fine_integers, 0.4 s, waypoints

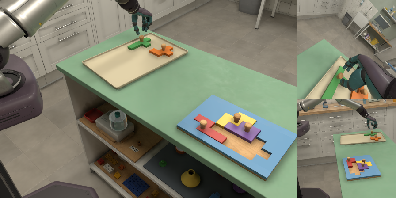R 708 316 74, 0 -1 -100, 96 29 -1, 31, tips 15 24 125, 24 70 126, 7 70 126, -10 40 66, -21 39 59. Base. Camera 88 -777 676, 39 67 -63, 85 -53 -4
70800,31566,7410,18756,25175,-125,3068,1464,2406,12451,2353,6970,12584,671,6976,12567,-1031,4033,6556,-2125,3944,5914,0,0,0

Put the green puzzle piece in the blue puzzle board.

70768,31361,5556,18760,25174,-134,3085,1467,2342,12463,2349,6965,12586,673,6970,12570,-1037,4031,6487,-2095,3954,5897,0,3,0
